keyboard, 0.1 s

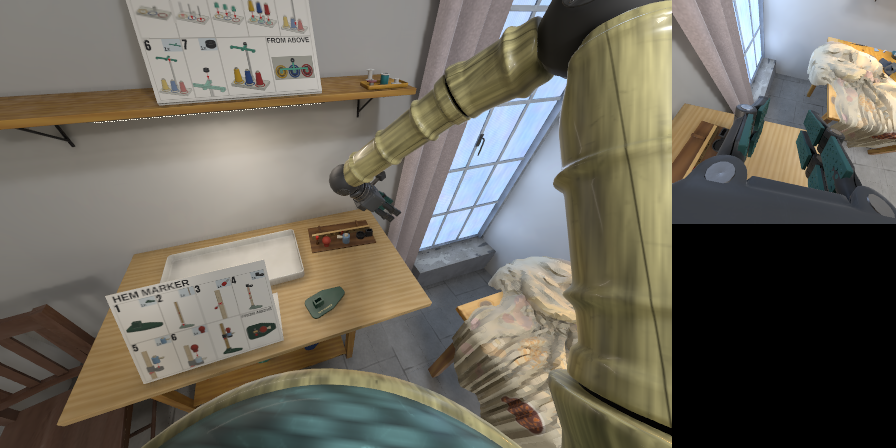R 183 486 608, 69 67 27, 29 9 -95, 48. Camera 819, 0 67 74, 100 0 0

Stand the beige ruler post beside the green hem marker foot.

> a11 f15 w16 k1 j1 x9
